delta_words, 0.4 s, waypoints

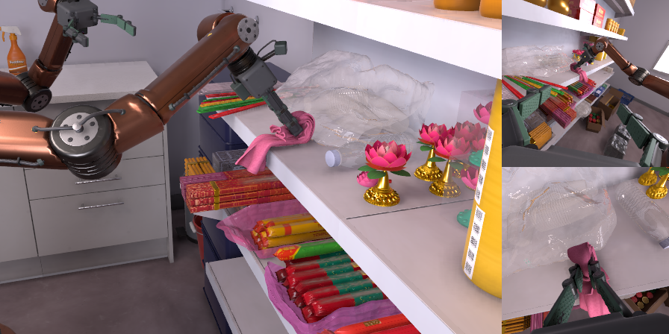R 97 372 1133, 59 78 21, 32 1 -95, 12. L -361 228 1413, 73 30 -61, -66 7 -75, 138. Camera 1491, 0 39 92, 100 -1 0

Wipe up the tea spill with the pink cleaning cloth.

R left 10 down 8 near 11 tipaway 0 close 5 L right 1 near 1
